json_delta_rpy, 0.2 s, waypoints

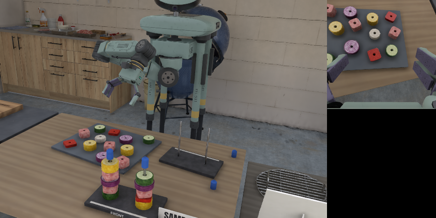R 679 -72 140, 61 -22 -76, -23 -97 10, 120. Base. Camera 1672 429 526, -89 -28 -35, -31 95 5

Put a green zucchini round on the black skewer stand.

{"arm": {"position": {"x": 1.5, "y": -36.4, "z": -5.0}, "rotation": {"roll": 1.5, "pitch": -8.8, "yaw": -5.6}}, "base": {"forward": -0.2, "left": 0.0, "turn_left": 0.0}}
